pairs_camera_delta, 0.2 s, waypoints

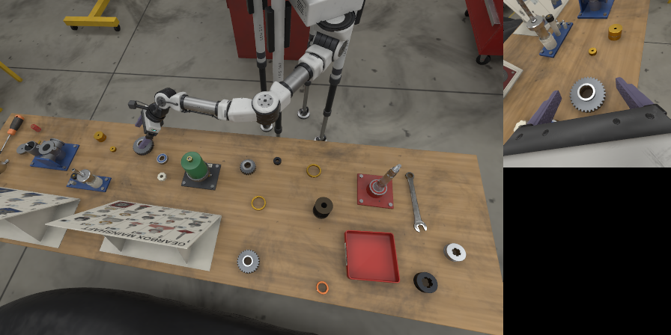R -455 -132 1046, -66 52 54, -31 -84 44, 102. Base. Camera 1715, -10 -42 -90

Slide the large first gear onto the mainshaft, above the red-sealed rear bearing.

position x=-5 y=+12 z=+11 rotation rx=+0.0 ry=+0.2 rz=+0.4 grip=-3
